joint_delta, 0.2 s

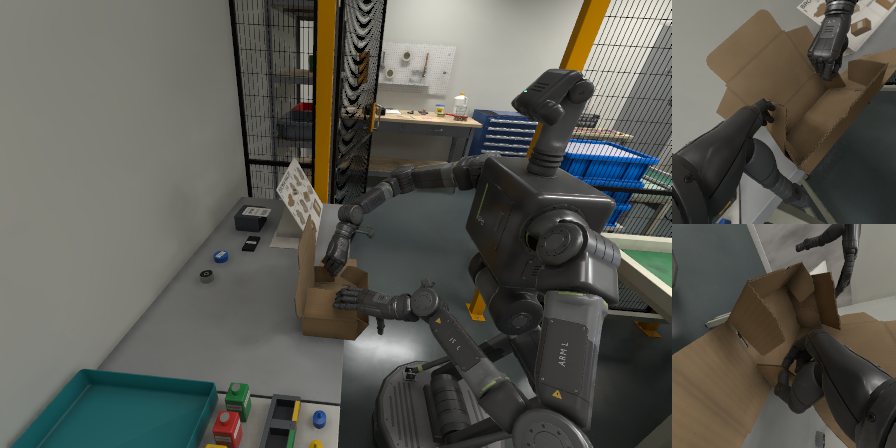R joints 59 45 -80 93 88 -37 -72, 494 -115 849, 46 7 -88, -15 99 0, 0, tips 18 36 106, 19 50 108, 7 45 63, -10 43 56, -22 42 51. L joints 25 51 -60 131 -1 -53 57, 391 110 889, 35 -16 -92, -84 39 -38, 96, tips 17 23 117, 21 -130 107, 3 -117 119, -12 -118 115, -28 -114 95. Torso joints 340. Base. Camera 451 715 1523, 3 -87 -49, -100 -6 5

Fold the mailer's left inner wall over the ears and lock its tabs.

R498498499496502499496501t500513494i504485487m500499501r500500500l501499501 L420419514489323435563500t499500500i500500500m501500500r500500500l500499499 B500500500
